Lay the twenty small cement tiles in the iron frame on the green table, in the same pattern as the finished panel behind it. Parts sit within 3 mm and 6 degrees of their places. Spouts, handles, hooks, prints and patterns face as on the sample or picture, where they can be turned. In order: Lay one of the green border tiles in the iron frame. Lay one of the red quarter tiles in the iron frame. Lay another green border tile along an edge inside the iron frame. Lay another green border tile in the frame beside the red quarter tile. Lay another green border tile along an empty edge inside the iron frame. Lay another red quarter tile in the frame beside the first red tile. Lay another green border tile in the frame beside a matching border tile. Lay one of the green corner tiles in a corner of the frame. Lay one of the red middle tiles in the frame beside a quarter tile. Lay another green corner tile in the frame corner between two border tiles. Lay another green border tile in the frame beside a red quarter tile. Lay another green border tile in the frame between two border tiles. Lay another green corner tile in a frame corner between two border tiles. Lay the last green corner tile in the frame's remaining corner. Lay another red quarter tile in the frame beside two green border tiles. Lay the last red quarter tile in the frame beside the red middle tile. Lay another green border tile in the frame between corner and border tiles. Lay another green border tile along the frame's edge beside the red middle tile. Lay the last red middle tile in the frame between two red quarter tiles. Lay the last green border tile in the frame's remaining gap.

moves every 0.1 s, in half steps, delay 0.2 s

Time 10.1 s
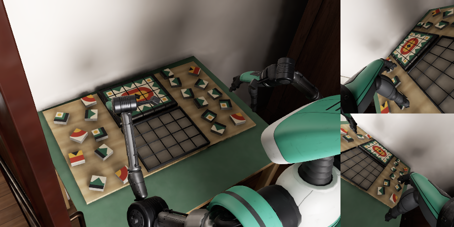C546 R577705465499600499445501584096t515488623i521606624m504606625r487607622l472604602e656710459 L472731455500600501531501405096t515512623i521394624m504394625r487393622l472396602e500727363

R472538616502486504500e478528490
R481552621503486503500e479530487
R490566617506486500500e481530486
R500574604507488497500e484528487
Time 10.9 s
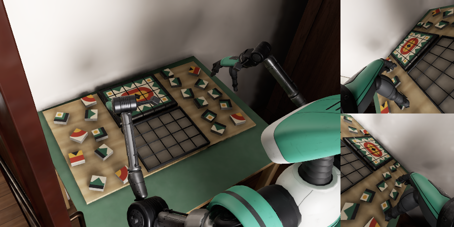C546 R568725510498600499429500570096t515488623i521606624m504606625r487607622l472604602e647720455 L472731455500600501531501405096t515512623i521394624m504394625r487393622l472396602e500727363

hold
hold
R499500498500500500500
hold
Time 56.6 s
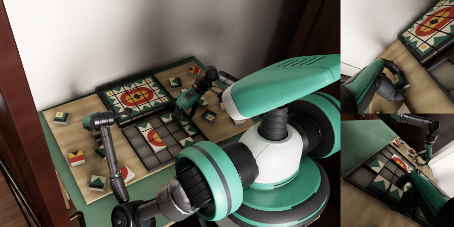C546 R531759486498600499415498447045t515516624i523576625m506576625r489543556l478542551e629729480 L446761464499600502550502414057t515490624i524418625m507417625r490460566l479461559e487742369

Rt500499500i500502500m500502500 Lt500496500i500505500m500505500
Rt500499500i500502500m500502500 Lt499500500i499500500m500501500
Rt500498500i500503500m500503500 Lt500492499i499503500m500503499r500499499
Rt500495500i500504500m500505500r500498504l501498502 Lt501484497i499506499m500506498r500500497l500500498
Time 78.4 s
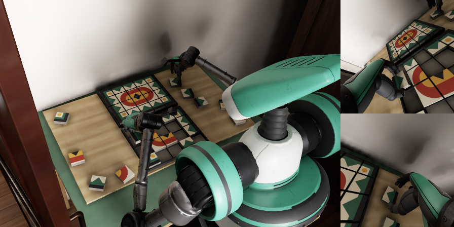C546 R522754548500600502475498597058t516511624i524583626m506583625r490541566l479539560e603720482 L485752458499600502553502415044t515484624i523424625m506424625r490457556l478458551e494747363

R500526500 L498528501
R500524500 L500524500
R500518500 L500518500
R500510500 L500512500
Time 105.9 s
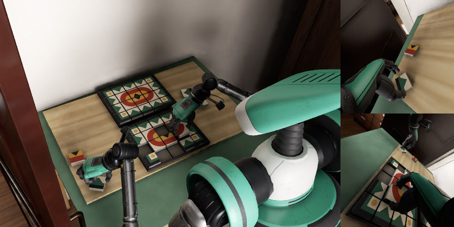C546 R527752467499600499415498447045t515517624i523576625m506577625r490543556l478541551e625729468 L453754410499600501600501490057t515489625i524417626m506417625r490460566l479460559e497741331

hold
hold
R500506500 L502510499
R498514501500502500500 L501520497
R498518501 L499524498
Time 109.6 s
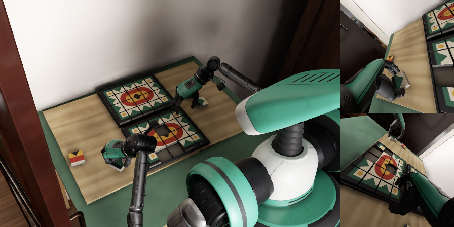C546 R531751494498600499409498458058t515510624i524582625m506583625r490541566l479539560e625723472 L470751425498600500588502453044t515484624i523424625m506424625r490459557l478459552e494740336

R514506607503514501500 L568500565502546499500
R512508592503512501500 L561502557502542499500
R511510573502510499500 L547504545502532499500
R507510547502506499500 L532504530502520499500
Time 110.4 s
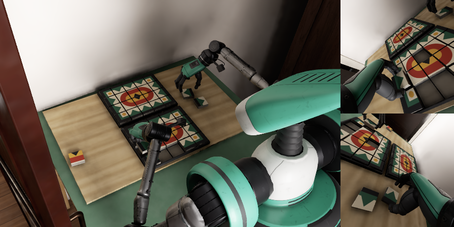C546 R536754529498600499404498473058t515510624i524582625m506583625r490541566l479539560e613710477 L492752447498600501553502415044t515484624i523424625m506424625r490457556l478458551e494742350

L499500498
hold
hold
R500510500500502500500 L499506498
R500522500 L497514497
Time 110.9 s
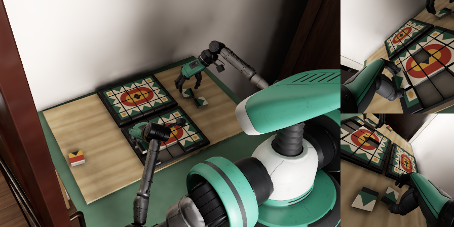C546 R536754529498600500404498473058t515510624i524582625m506583625r490541566l479539560e613710476 L492753447500600502553502415044t515484624i523424625m506424625r490457556l478458551e494742350

R499526498 L497518497501502502500
R500522500 L497516499
R500518500 L500512500
R500512500 L500508500
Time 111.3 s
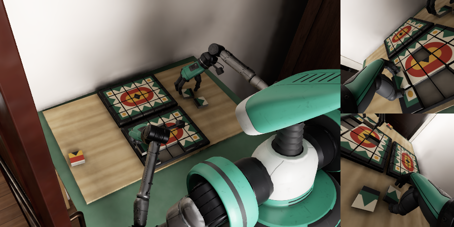C546 R536758529498600500404498474058t515510624i524582625m506583625r490541566l479539560e613711476 L492755447499600502552502415044t515484624i523424625m506424625r490457556l478458551e494742348

hold
hold
hold
hold
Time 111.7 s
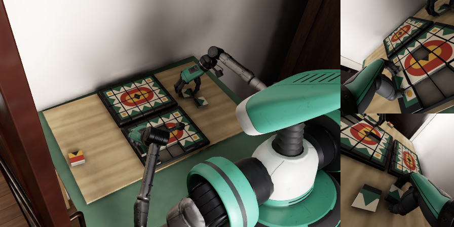C546 R536761529498600500404498474058t515510624i524582625m506583625r490541566l479539560e612712475 L491757446499600502552502414044t515484624i523424625m506424625r490457556l478458551e494742347

L500504500500500500500
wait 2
Rt500506500i500495500m500495500 Lt500489499i500505500m500505499
Lt499500500i500501500m500501500
Ri500495500m500495500 Lt500501500i500499500m500499500
Rt500499500i500495500m500495500 Lt500502500i500499500m500499500
Rt500499500i500495500m500499500 Lt500502500i500498500m500498500
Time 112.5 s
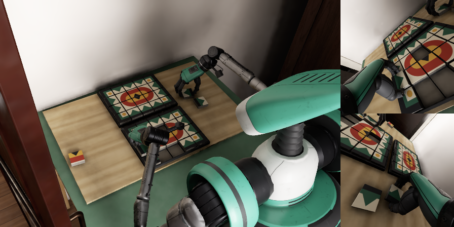C546 R536761529498600500404498474050t515514624i524579625m506579625r490541566l479539560e612712475 L491757447499600502552502414046t515484624i524423626m506423625r490457556l478458551e494742347

Rt500507500i500498500m500498500r500500499l500500499 Lt500503500i500498500m500498500
Rt501517498i499496499m500496499r500500497l500500497 Lt500506500i500495500m500495500r500501504l500501502
Rt502524496i499493499m500491498 Lt500507500i500496500m500496500l501503503
Rt501520496m500491497r500500497 Lt500507500r500502507l501502505
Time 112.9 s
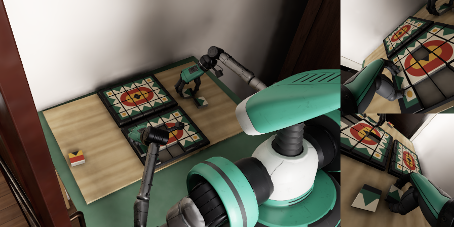C546 R536761529498600500404498474048t515513624i524576626m506577625r490541566l479539559e612712475 L491757447499600502552502414049t515485624i524421626m506421625r490457556l478458551e494742347

Rt501521496i499488498m500488497r500500497l501500498 Lt500506500l500501503
R500492500t501520496l501501498 L501500497r500500503l500500502
R500480500r500500497l501501498 L501492497r500500502l500500502
R499468498500502500500i499489498r500500497l500500498 L499482498r500500502
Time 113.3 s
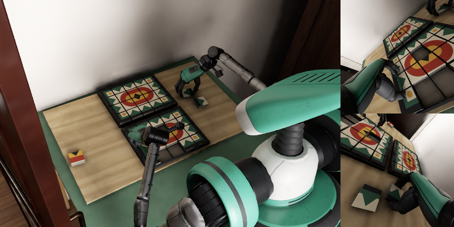C546 R536761529498600500404498474045t515517624i524577625m507577625r490540562l479540556e612712475 L491757447499600502552502414057t515489624i524417626m506417625r490459562l479461556e494742347

R500460494 L497472499500498500500t500499500
R498460479500510500500m499489497r499501497l500500498 L483474496500488500500t500497500r500500502l500500502
R493470453500522500500 L463482494500474500500r500501501
R488484425500534500500 L443490489500460500500
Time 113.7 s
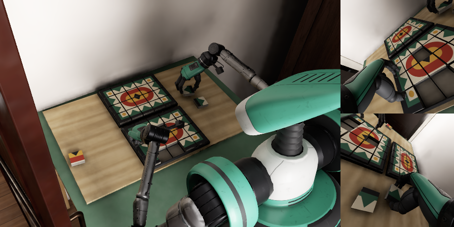C546 R536755529498600500403498474045t515517624i524576625m507576625r491540559l479540554e614711476 L491754446499600502552502415060t515492624i524417626m506417625r490459565l478461558e494742348

R483492403500544500500r500501499l500501499e572552481 L427494487500450500500
R482494388499550503500 L418498484500444500500
R480496380499552503500 L413500484500440500500
R480498378498554501500r500501499l500501499 L411500483498440501500
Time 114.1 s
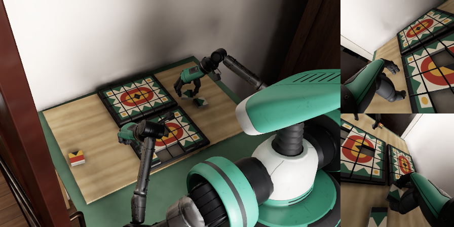C546 R534751517499600501400499494045t515517624i524576625m506576625r490541557l479540552e627721474 L482751445499600502570502429057t515490624i524417626m506417625r490460566l478461559e493742351

R478498379498554501500 L410500486498440501500e490488534
R478498379498554501500 L410502486500438500500e488486538
R479498381498556501500 L409502484500438500500
R479500383498556501500 L411502485498440501500
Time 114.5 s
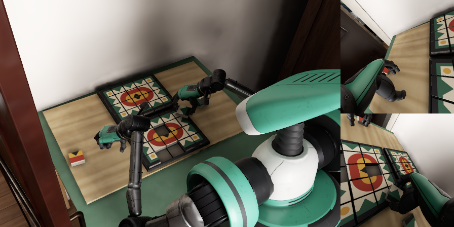C546 R529751488499600501407498538045t515517624i523576625m506576625r490542556l478542551e632730468 L460751441499600501596502472057t515490624i524417626m506417625r490460566l478461559e493741357

R479500383500554500500 L412504487498440501500
R481504393499548498500 L421508487498446501500
R484504416499538498500 L437510489499456503500
R489504442499526498500 L458510492499470503500
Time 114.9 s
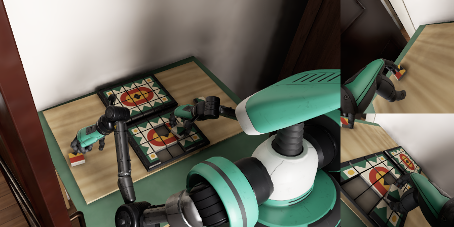C546 R525751462498600502431497572045t515517624i523576625m506576625r490542556l478542551e621738459 L440751437499600500598501518057t515490624i524417626m506417625r490460566l478461559e490737367

R497504471499514498500 L480508498500486500500
R500502489 L494506500500496500500
hold
L500500500501500502500
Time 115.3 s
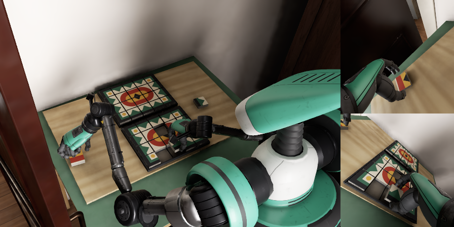C546 R523752449499600502447498585045t515517624i523576625m506576625r490542556l478542551e610741452 L430754435499600499592501540057t515490624i524417626m506417625r490460566l478461559e489734373

hold
hold
hold
R498506501 L500508496
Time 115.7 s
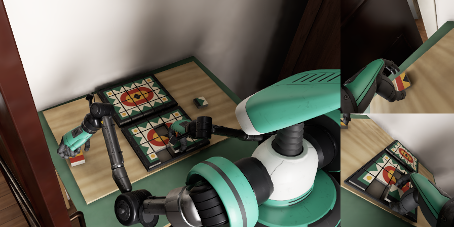C546 R523752449499600502447498585045t515517624i523576625m506576625r490542556l478542551e610741452 L430754435498600499591502541057t515490624i524417626m506417625r490460566l478461559e489734373

R497514499500498500500 L499518492
R497518499 L498524494
R500516500 L498522496
R500512500 L499516498
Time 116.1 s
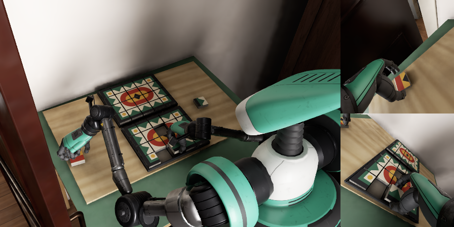C546 R522754449499600502447498585045t515517624i523576625m506576625r490542556l478542551e611741451 L430757434498600499591502541057t515490624i524417626m506417625r490460566l478461559e490735372

R500508500 L500508500
L500504500
R502500499
hold
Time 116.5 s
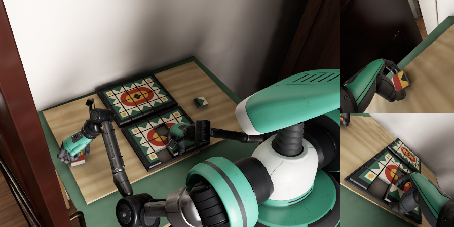C546 R522757449499600502447498585045t515517624i523576625m506576625r490542556l478542551e612742451 L429760434498600499591502541057t515490624i524417626m506417625r490460566l478461559e491736371

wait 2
Rt500511499i500495500m500494499 Lt500494500i500505500m500505500
Rt500501500i500499500m500499500
Rt500499500i500501500m500501500 Lm500505500
Rt500499500i500502500m500502500 Lt500496500i500505500m500505500
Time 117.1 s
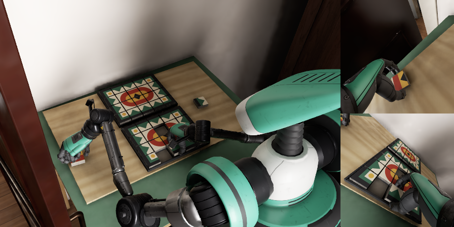C546 R522757449499600502447498585046t515516624i524576625m506577625r490542556l478542551e612742451 L429760434498600499591502541053t515487624i524419626m506419625r490460566l478461559e491736371

Rt500499500i500503500m500503500 Lt500501500i500505500m500505500
Rt500498500i500503500m500503500 Lt499500500i500501500m500501500
Rt500496500i500504500m500504500r500500503l501498502 Lt500491499i500503499m500503499r500500499l501500499
Rr500499504l500499503 Lt501482498i499505499m500505498r500500497l501500497
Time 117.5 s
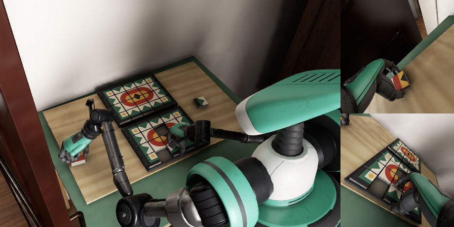C546 R522757449499600502447498585050t515514625i524579626m506579625r490542556l478542551e612742451 L429760434498600499591502541047t515486624i524424626m506424626r490460566l478461559e491736371

Rt500498500r500497504l501498506 Lt502478496i499508498m500509497
Rm500501500r500499505l500499504 Li499509499r500500497
R500496500 L502492499t502479496i499511498m500511497r500500497l501500498
R500488500r500500504l500500502 L502482499l501499498
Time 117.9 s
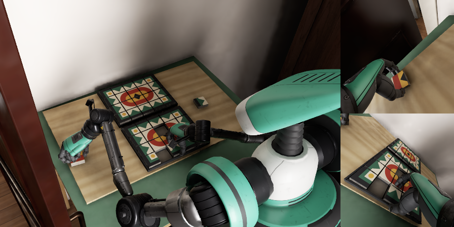C546 R522757449499600502447498585057t515511625i524582626m506582625r490540560l479540555e612742451 L429760434498600499591502541045t515483624i523423625m506423625r490460563l479461557e491736371

R500478500 L500470500t501480496r500500497l501499498
R501472502r500500502l500500502 L503462501500502500500r500500497l500500498
R504470509r500500502 L511464506500512500500
R510474520500502500500 L524474512500528500500r500499498l500500498e492498482
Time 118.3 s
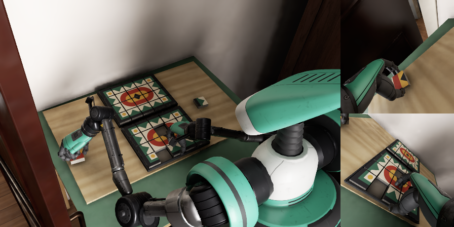C546 R522754449499600502447498585057t515511625i524582626m506583625r490540565l478540558e611741451 L430756434498600500591502541044t515483624i523423625m506423625r490460560l479460554e490735372

R516478532 L539484516500542500500
R518480542500502500500l501499501e519488525 L550490522500554500500
R520482548500502500500e523476540 L556496526500562500500r499499499l500499499
R522480552500504500500e526474541 L558498526500564500500
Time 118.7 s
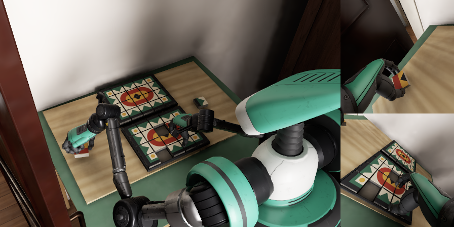C546 R525748454499600502447498585057t515511625i524582626m506583625r490540566l478540559e611740453 L436751437498600500598502517044t515483624i523424625m506423625r491459558l479460552e489735369

R522482552 L558498526500564500500
R521484550500502500500 L559498527502564499500r500499499l500499499
R523486549501502502500 L559498527502564499500
R523486549501504502500 L557498528500564500500
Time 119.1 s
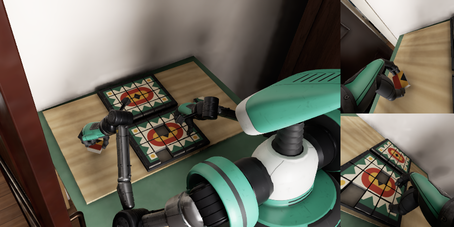C546 R529745466499600501449498586057t515511625i524582626m506583625r490540566l479539560e616735461 L449751444498600500595502469044t515483624i523424625m507423625r490459557l479459552e489738360

R521490550500504500500 L557498528500564500500
R521494550 L559498527502564499500
R521496550500502500500 L558500526502564499500
R521498550500504500500 L556500526500566500500
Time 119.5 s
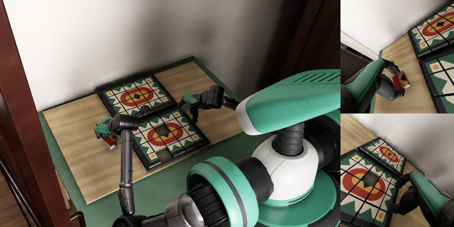C546 R534742477499600502451498587057t515511625i524582626m506583625r490540566l479539560e622734463 L462751450498600501569502428044t515483624i523424625m507423625r490458556l478458551e489738355

R522502552 L557498528500566500500
R522504552502502499500 L558498530501564497500
R522506552502504499500 L558498530501564497500
R523510549500504500500e527492508 L557498528500564500500
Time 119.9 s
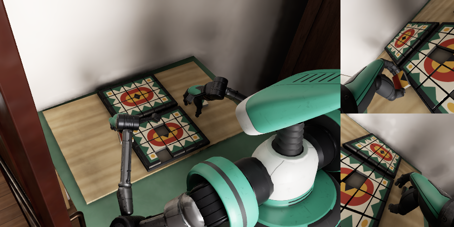C546 R538742488499600501453498588057t515511625i524582626m506583625r490540566l479539560e627732465 L474751456499600501527502404044t515483624i523424625m507423625r490458556l478458551e488736354

R520512548e527492508 L557498528500564500500
R521514550500502500500 L560498529502566499500
R521516550500504500500 L560498529502566499500
R522516552 L557498528500564500500
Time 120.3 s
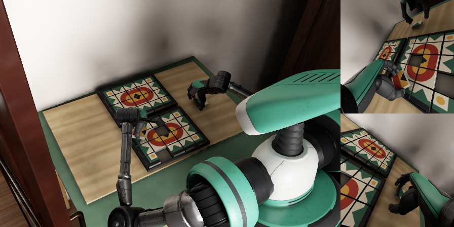C546 R543745499499600501455498589057t515511625i524582626m506583625r490540566l479539560e632731467 L487751462500600501479501402044t515483624i523424625m507423625r490458556l478458551e486735360

R523518549501502502500e516504496 L557500528500564500500
R523520549501502502500e515506494 L559500527500564500500
R518522542502502499500 L551502524500556500500
R514522533502502499500 L540502518500544500500
